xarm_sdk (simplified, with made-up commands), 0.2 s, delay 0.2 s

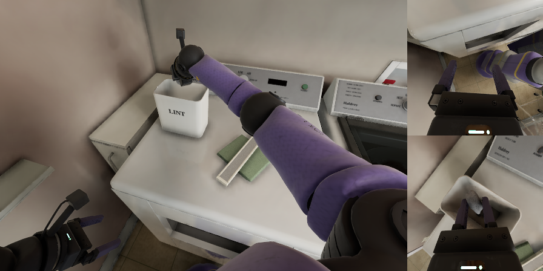R 606 -215 1185, 78 -7 -62, -10 -100 0, 26. L 284 117 1034, 22 -57 -79, -93 -37 0, 68. Camera 95 -37 1459, 60 -32 -73, -47 -88 0
right.set_servo_cartesian([605.6, -214.9, 1184.5, -179.9, -51.7, -5.5])
right.set_gripper_position(327)
left.set_servo_cartesian([283.8, 117.4, 1033.8, 179.9, -37.6, -68.4])
left.set_gripper_position(850)

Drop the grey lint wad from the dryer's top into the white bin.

right.set_servo_cartesian([605.8, -214.5, 1184.9, -180.0, -51.6, -5.4])
right.set_gripper_position(849)
left.set_servo_cartesian([283.8, 117.6, 1033.7, 179.8, -37.6, -68.4])
